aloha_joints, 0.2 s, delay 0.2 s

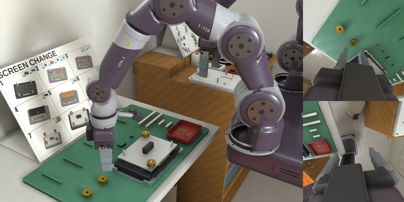R joints 0 -8 34 112 0 42 0, 345 -187 177, 0 0 -100, 0 -100 0, 94. L joints 25 22 27 100 0 31 12, 397 348 80, 0 0 -100, 60 -80 0, 36. Torso joints 692. Base. Camera -127 947 682, 47 -75 -47, -84 -54 1
[0.441, 0.392, 0.473, 1.738, -0.003, 0.541, 0.209, 0.39, -0.005, -0.144, 0.601, 1.956, -0.001, 0.729, 0.006, 1.00, 0.692, 0.000, 0.000, 0.000]

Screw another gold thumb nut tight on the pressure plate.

[0.454, 0.487, 0.489, 1.669, -0.006, 0.490, 0.340, 0.39, -0.005, -0.145, 0.601, 1.957, -0.001, 0.729, 0.006, 1.00, 0.692, 0.000, 0.000, 0.000]
